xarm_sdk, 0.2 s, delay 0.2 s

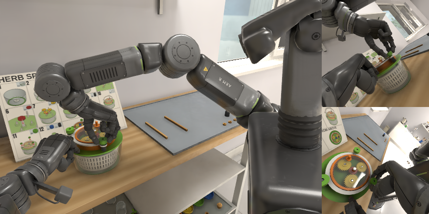R 514 -53 132, 0 0 -100, -54 -84 0, 19, tips 16 28 124, 24 63 126, 5 62 126, -10 43 56, -22 42 51. L 579 -8 96, 15 -76 -64, -12 63 -77, 0, tips 21 -44 80, 17 -51 125, 6 -44 74, -10 -40 66, -22 -39 60. Base. Camera 182 385 467, 30 -86 -40, -94 -34 2
right.set_servo_cartesian([514.0, -53.2, 131.7, 179.9, -0.3, -32.5])
right.set_gripper_position(168)
right.move_thumb(15.6, 28.4, 124.1)
right.move_index(23.6, 62.5, 125.9)
right.move_middle(5.0, 62.2, 125.6)
right.move_ring(-10.0, 42.8, 56.2)
right.move_little(-22.1, 41.6, 50.8)
left.set_servo_cartesian([579.0, -7.7, 95.9, -129.7, 0.3, -169.2])
left.set_gripper_position(0)
left.move_thumb(20.8, -44.0, 80.3)
left.move_index(16.7, -50.8, 125.3)
left.move_middle(6.3, -43.7, 74.3)
left.move_ring(-10.1, -39.9, 66.4)
left.move_little(-22.4, -39.0, 59.6)
base.move(0.0, 0.0, 0.0)

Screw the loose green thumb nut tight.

right.set_servo_cartesian([514.0, -53.8, 132.0, 180.2, 0.0, 2.8])
right.set_gripper_position(260)
right.move_thumb(15.0, 22.5, 123.9)
right.move_index(22.8, 69.8, 125.5)
right.move_middle(5.7, 68.7, 125.2)
right.move_ring(-10.0, 41.8, 58.2)
right.move_little(-22.1, 40.6, 53.8)
left.set_servo_cartesian([578.3, -8.0, 90.6, -130.0, 0.2, -169.2])
left.move_thumb(20.7, -44.1, 80.3)
left.move_index(16.8, -49.0, 124.1)
left.move_middle(6.2, -43.5, 74.4)
left.move_ring(-9.9, -40.6, 66.8)
left.move_little(-22.3, -39.0, 59.5)
base.move(0.1, 0.1, 0.0)
